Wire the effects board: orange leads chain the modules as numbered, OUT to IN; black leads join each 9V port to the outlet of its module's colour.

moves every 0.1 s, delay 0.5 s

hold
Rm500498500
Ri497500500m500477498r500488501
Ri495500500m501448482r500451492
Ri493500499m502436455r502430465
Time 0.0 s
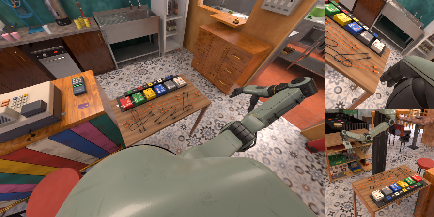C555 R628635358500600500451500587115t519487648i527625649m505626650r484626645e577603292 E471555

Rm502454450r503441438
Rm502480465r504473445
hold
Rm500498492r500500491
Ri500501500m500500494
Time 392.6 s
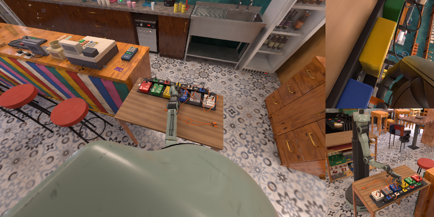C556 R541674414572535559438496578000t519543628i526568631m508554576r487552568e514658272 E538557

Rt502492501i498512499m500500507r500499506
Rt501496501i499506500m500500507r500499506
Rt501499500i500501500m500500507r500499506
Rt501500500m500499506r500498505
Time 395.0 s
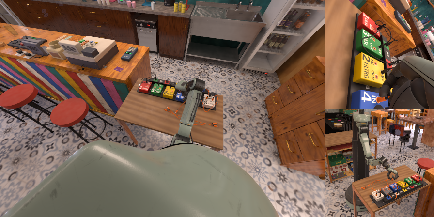C557 R541665394517597517434498575008t522537629i524576630m508552589r487548580e528648292 E538557

R507510490488497511500
R504506493492498507500
R503503496496499503500
hold
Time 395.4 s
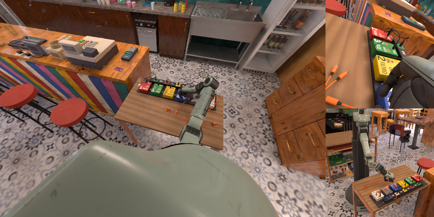C557 R545672385486598487428499569008t522537629i524576630m508552589r487548580e540640301 E538557

hold
R499500500
R496503498
R491506495500501500500
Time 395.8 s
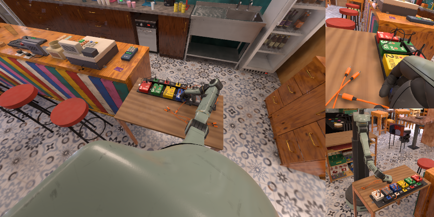C557 R548675380473592470425499566008t522537629i524576630m508552589r487548580e547633306 E538557

R484510490500502500500
R479514487500502500500
R476517485500502500500
R476517486500502500500
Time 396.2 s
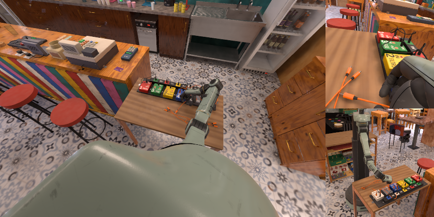C557 R548675380473592470425500566008t522537629i524576630m508552589r487548580e547632306 E538557

R480516488499502501500
R486515491499502501500
R493514496
R497512499
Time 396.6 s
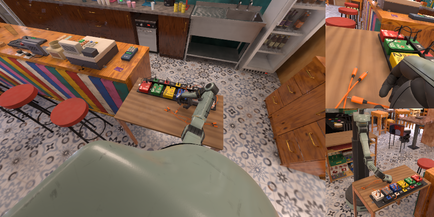C557 R540680376473592471427500568008t522537629i524576630m508552589r487548580e542639301 E538557

R499508500
R500505500
hold
hold
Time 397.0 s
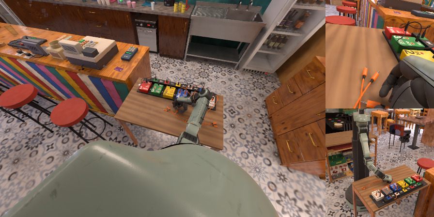C557 R532688371471591471429500570008t522537629i524576630m508552589r487548580e536646293 E538557

hold
hold
hold
Rt500505500i500497500
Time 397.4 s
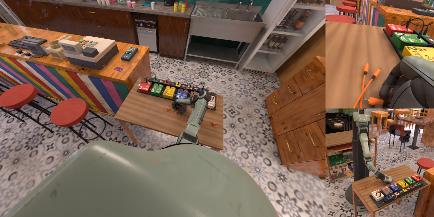C557 R532691371471591471429500570008t522537629i524576630m508552589r487548580e536646293 E538557

Rt500506500i501496500
Ri501495500
Ri501495500
Rt500502500i500495500
Rt500498500i499500500
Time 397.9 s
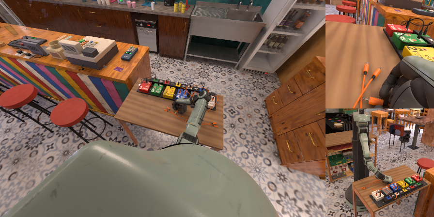C557 R532691371471591471429500570008t522537629i524576630m508552589r487548580e536646293 E538557

Rt500500498i500498498m500500499r500500499
Rt501504497i501496497m500500496r500500496
Rt501506497i501494497
Rt501507498i501494498m500500496r500500496
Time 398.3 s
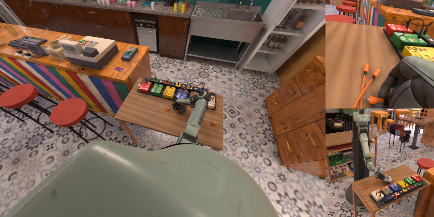C557 R532691371471591471429500570000t522543629i525570631m508552589r487548580e536646293 E538557

Rm500500496r500500497
Ri501494498m500500496r500500497
Rt500507497m500500496r500501497
Ri501493497m500500496r500501497
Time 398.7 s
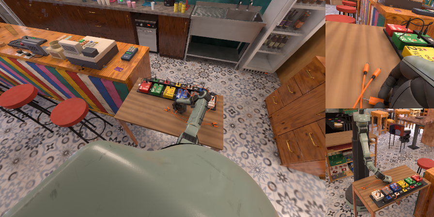C557 R532691371471591471429500570000t523543628i525569629m508552587r487548577e536646293 E538557

hold
R500498500m500500497r500501497
R500494500
R499488502502500499500m500501498r500501498
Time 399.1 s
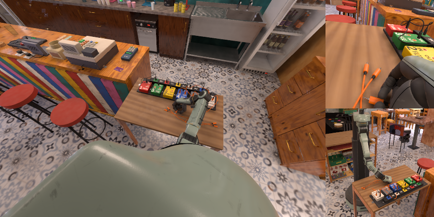C557 R532691371471591471429500570000t523543628i525568630m508553582r487548573e536646293 E538557

R496481505504500497500
R490477512508501493500m500501499r500502499
R483477522514502487500
R476478530519502483500
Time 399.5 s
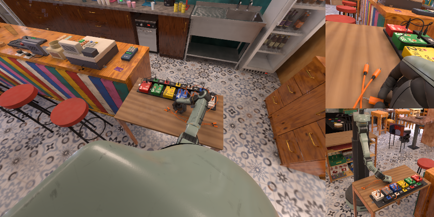C557 R532690371471591471429500570000t522543628i524568630m508553578r486550569e536646293 E538557

R473480535521502481500
R472481537523502480500
R472481537524502479500
R472482537524502479500
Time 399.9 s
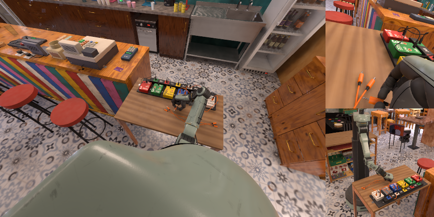C557 R529682375479596481430499571000t522543628i524568630m508554576r486552568e534647292 E538557

R472482537524501478500
R472483538523501478500
R472484539523501477500
R473485538523500477500
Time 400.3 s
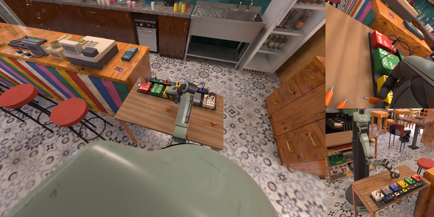C557 R519673392508599513431496573000t522543628i524568630m508554576r486552568e523650290 E538557

R474486536522499478500
R478488530518499481500
R484492521512499487500
R491496513507499492500
